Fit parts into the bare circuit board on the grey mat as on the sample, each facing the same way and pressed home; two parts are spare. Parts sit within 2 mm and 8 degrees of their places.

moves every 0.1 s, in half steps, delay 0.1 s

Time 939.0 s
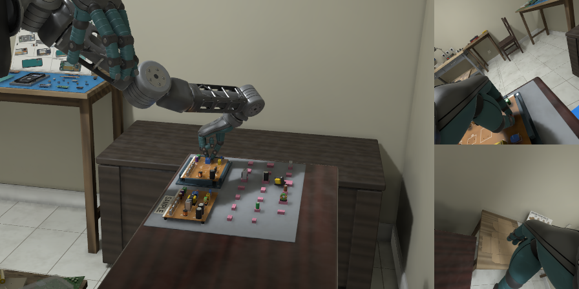C521 R460551452500600500578500437096t515488623i521606624m504606625r487607622e360537443 L500670676494600503599506486000t517461624i518446626m507455563r490457555e458600618

L497502502
L498500504
L498502504
L498504501
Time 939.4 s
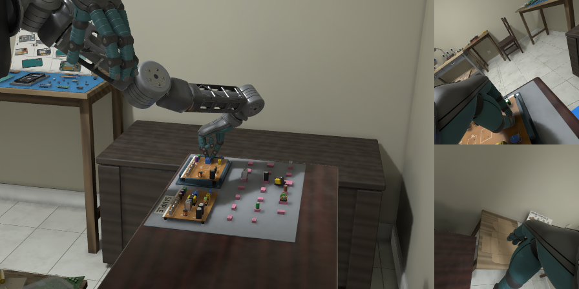C521 R460551452499600500578500437096t515488623i521606624m504606625r487607622e360537443 L500669676494600503599506486000t517461624i518446626m507455563r490457555e458600618

L498506501
hold
L498508501
L498506504
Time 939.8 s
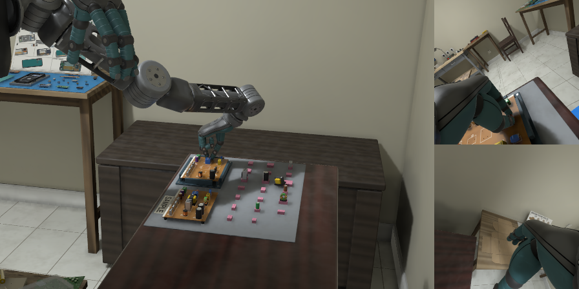C521 R460550452500600500578500437096t515488623i521606624m504606625r487607622e360537443 L500670677494600503599507486000t516460624i518446626m507455563r490457555e458599619

L501504504
Lt504485494i501516494
L501502504
L501500502
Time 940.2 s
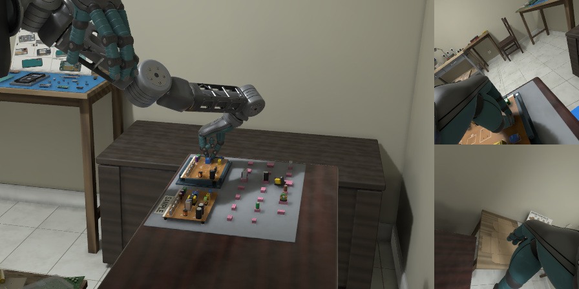C521 R460551452499600500578500437096t515488623i521606624m504606625r487607622e360537443 L500670677494600503599507486000t516460624i517445626m507455563r490457555e459599619

hold
L500504500
hold
L498506501
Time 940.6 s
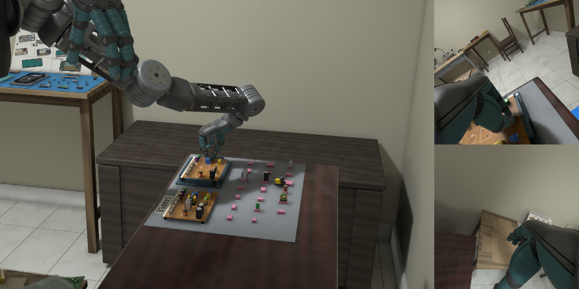C521 R460551452499600500578500437096t515488623i521606624m504606625r487607622e360537443 L500670677494600503599507486000t517460624i516445626m507455563r490457555e459599619

L501506502
L503504501
L502502499
L500504500t503487495
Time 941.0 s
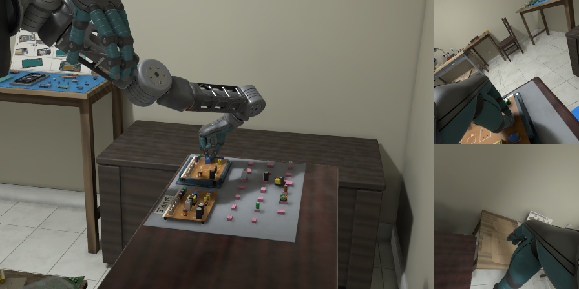C521 R460551452499600500578500437096t515488623i521606624m504606625r487607622e360537443 L500670677494600503599507486000t517460624i516445626m507455563r490457555e459599620

hold
L500506500
L499506498
L499508498
L500506500
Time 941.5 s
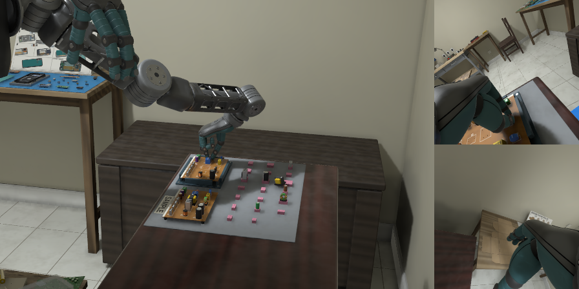C521 R460551452499600500578500437096t515488623i521606624m504606625r487607622e360537443 L500670677494600503599507486000t517460624i516445626m507455563r490457555e459599619

L502504496
Lt501487495
L502502496
L501500494
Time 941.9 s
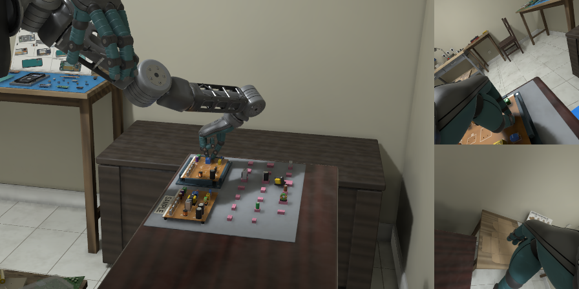C521 R460551452499600500578500437096t515488623i521606624m504606625r487607622e360537443 L500670676494600504599507486000t518460624i516445626m507455563r490457555e459599619

L503502493
L501500494
L499500496
L499504496
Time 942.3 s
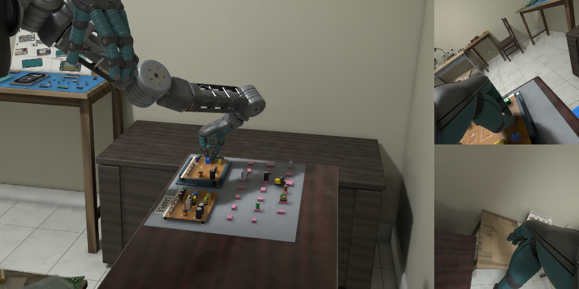C521 R460551452499600500578500437096t515488623i521606624m504606625r487607622e360537443 L500669676494600503599507486000t518460624i516445626m507455563r490457555e459599618

L501506497
L501508497
L499508496t499487495i503517493
hold
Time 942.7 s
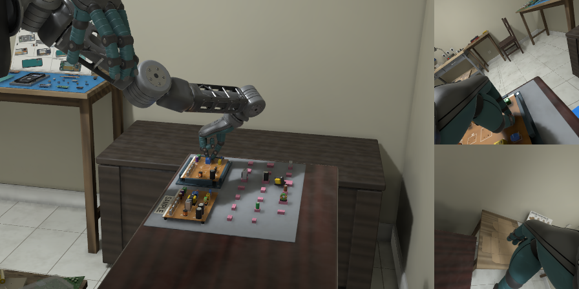C521 R460551452499600500578500437096t515488623i521606624m504606625r487607622e360537443 L500670676494600504599507486000t518460624i516445626m507455563r490457555e459599619

L497506495
L494504494
L496504493
L497502495
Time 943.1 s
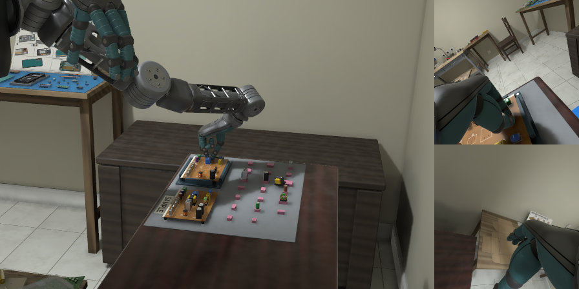C521 R460551452499600500578500437096t515488623i521606624m504606625r487607622e360537443 L500670676494600504599506486000t517461624i516446626m507455563r490457555e458600618

L496502498
L495504496
L495506496
hold
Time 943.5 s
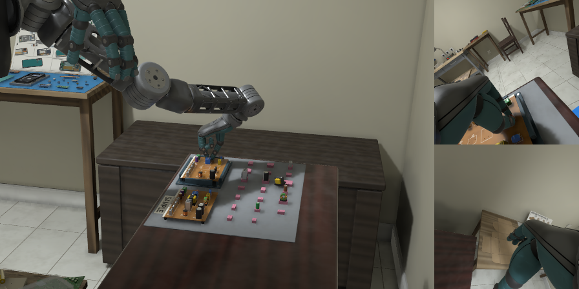C521 R460551452499600500578500437096t515488623i521606624m504606625r487607622e360537443 L500670676494600504599506486000t517461624i516446626m507455563r490457555e458600617

L498508497
L498510497
hold
hold
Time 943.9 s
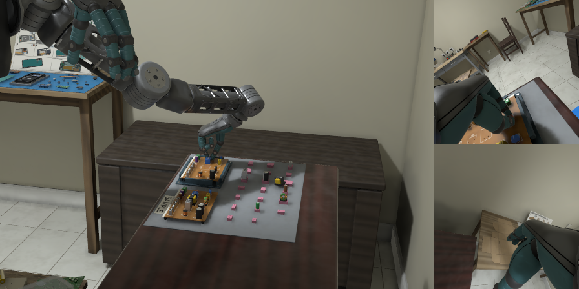C521 R460551452500600500578500437096t515488623i521606624m504606625r487607622e360537443 L500670676494600504599506486000t516461624i516446626m507455563r490457555e458600618

hold
L495508496
L493504497t499485495
hold
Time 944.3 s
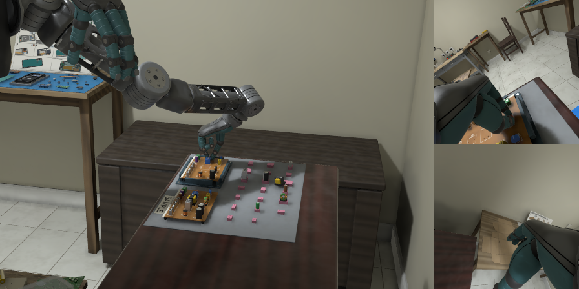C521 R460551452500600500578500437096t515488623i521606624m504606625r487607622e360537443 L500670676494600504599506486000t516461624i516446626m507455563r490457555e458600617

L494504499
L496502501
L496504501
L497502502
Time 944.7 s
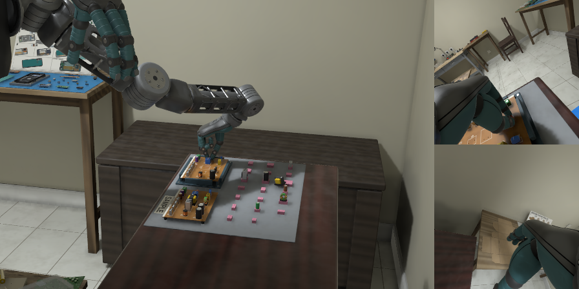C521 R460551452499600500578500437096t515488623i521606624m504606625r487607622e360537443 L499669676494600503599506486000t516462625i516447625m507455563r490457555e458601617

L498500504
L498502504
L497506502
hold
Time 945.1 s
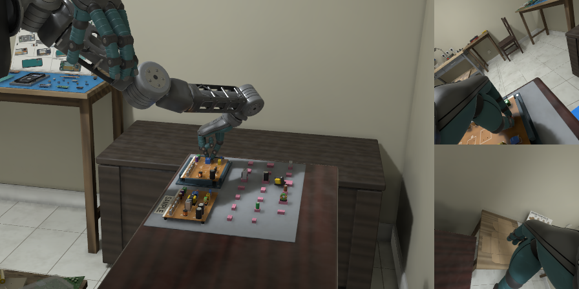C521 R460550452499600500578500437096t515488623i521606624m504606625r487607622e360537443 L500669677494600503599506486000t514462624i516447625m507455563r490457555e458600618

L497506502
Lt503484494
L498504501
L498502501
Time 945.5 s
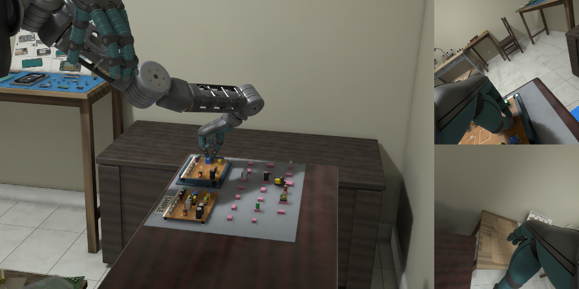C521 R460550452500600500578500437096t515488623i521606624m504606625r487607622e360537443 L500669677494600503599506486000t513461624i516447625m507455563r490457555e458600619

hold
L501500504
L503500505
L502502503
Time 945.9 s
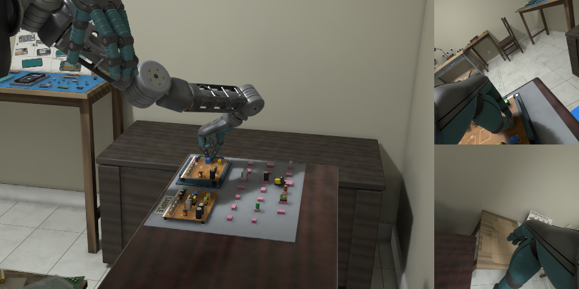C521 R460551452499600500578500437096t515488623i521606624m504606625r487607622e360537443 L500669677494600503599506486000t514461624i516447625m507455563r490457555e458599619

L501504504
L502504503
L499504503t505485495
L498506501
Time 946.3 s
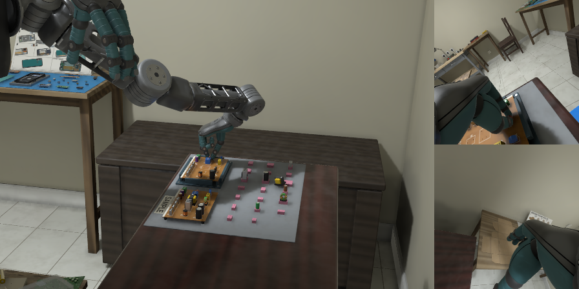C521 R460550452499600500578500437096t515488623i521606624m504606625r487607622e360537443 L500670677494600503599507486000t513460624i516446626m507455563r490457555e459599620

hold
L498506501
L497506499
hold
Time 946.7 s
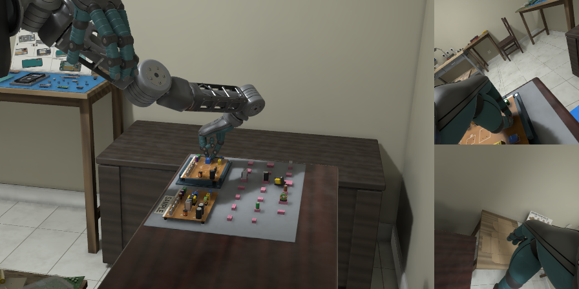C521 R460551452499600500578500437096t515488623i521606624m504606625r487607622e360537443 L500670677494600503599506486000t514460624i516446626m507455563r490457555e458599620

L501504502
L503502501
hold
L503500501
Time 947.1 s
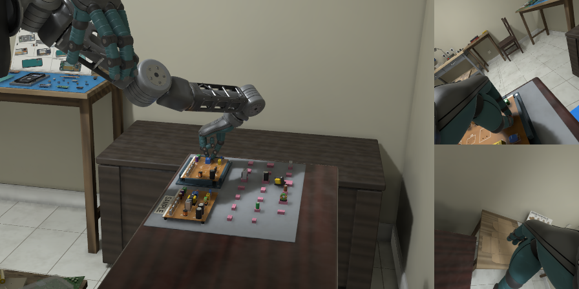C521 R460551452499600500578500437096t515488623i521606624m504606625r487607622e360537443 L500670677494600503599507486000t514460624i516445626m507455563r490457555e459599620

hold
L500502500
L500504500
hold
